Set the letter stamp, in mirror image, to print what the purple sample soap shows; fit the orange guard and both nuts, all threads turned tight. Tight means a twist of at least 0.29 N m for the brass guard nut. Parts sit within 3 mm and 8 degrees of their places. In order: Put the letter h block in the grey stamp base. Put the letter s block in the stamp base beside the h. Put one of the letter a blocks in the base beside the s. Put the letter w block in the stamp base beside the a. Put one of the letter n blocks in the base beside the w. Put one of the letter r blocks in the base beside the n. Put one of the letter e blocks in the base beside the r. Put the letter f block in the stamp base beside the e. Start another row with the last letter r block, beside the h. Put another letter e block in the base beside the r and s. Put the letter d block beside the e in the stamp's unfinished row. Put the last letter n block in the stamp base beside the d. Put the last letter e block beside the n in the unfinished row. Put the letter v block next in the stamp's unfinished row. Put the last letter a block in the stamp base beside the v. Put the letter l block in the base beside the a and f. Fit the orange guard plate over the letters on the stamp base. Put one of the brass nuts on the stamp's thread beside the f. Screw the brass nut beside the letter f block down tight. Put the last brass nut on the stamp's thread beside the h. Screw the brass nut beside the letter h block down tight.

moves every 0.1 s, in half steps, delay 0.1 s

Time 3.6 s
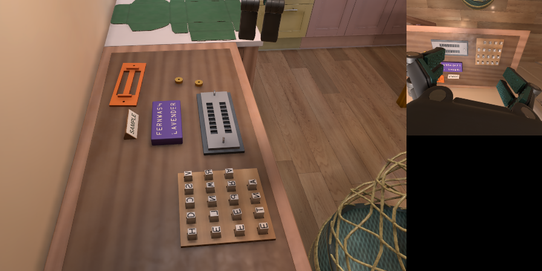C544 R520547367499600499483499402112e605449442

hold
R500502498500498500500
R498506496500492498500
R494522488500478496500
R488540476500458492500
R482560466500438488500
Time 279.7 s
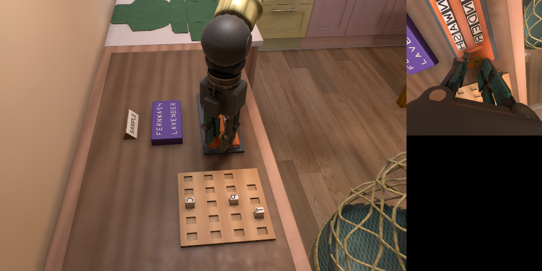C544 R510620379500600500589500454028e559512477

R512500498500392500500e498530522
R514500500500392500500e500528524
R514500504500392500500e500528524
R512500506500394500500e500526522
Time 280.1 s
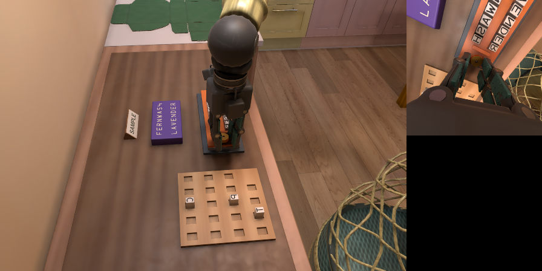C544 R513620379499600500591501542028e558520483

R508500508500396500500e502524522
R508502510500396500500e502524520
R506500510500396500500e504524524
R504500510500398500500e502524520
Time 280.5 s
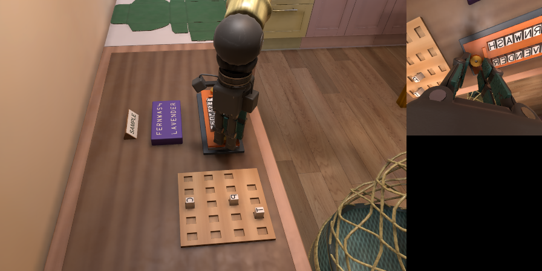C544 R515620381499600499535501594028e559525487

R502502510500420500500e502518514
R500500506500448500473e502510508
R500498502500474500500
hold
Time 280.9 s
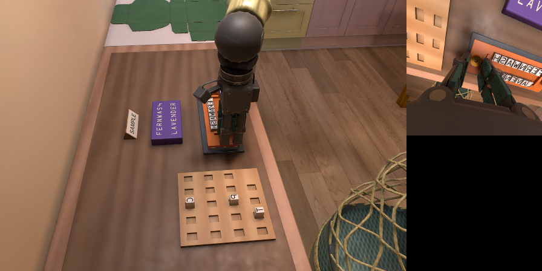C544 R515620383499600499484501599023e559528490

hold
hold
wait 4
R500496498500508500500
R500496498500518500500
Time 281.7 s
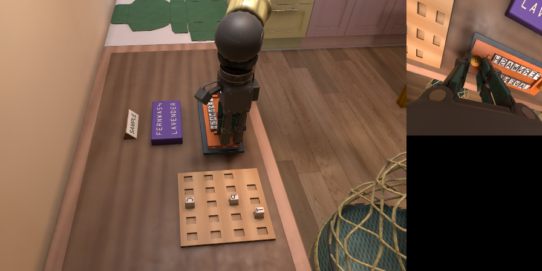C544 R515620383499600499483501599022e559528490

R500496494500534500500e498494494
R500496492500550500500
R498496492500560500500e498486488
R498496492500562500500e498486486
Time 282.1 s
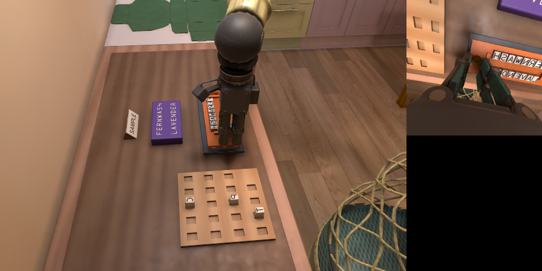C544 R515620382500600499513501599022e559526488

R496496492500562500500e498486486
R496496492500562500500e498484486
R494496494500562500500e498484484
R494496494502560500500
